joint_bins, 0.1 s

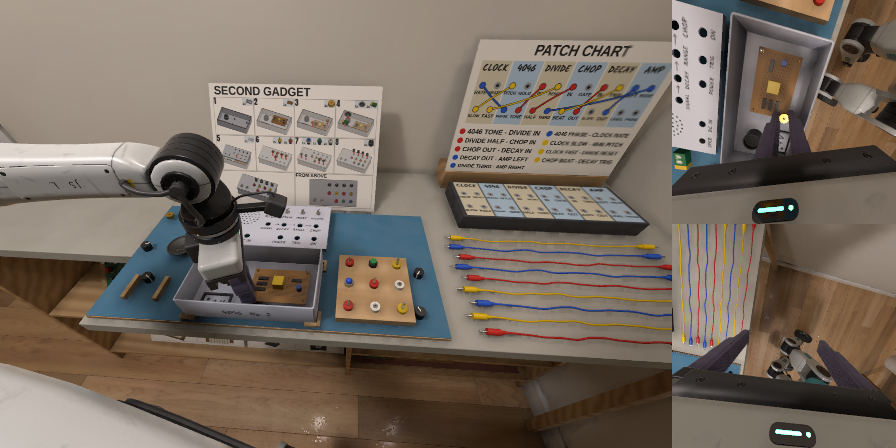R joints 164 79 -128 117 -62 115 -70, 300 -386 254, 0 0 -100, -94 -33 0, 128. L joints 93 66 -95 132 -91 87 -168, 334 251 44, 0 0 -100, -81 -58 0, 16. Torso joints 305. Base. Camera 148 25 458, 68 21 -70, 30 -95 0

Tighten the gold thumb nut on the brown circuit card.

128 128 128 128 128 128 128 255 128 128 128 128 128 128 128 62 128 128 128 128
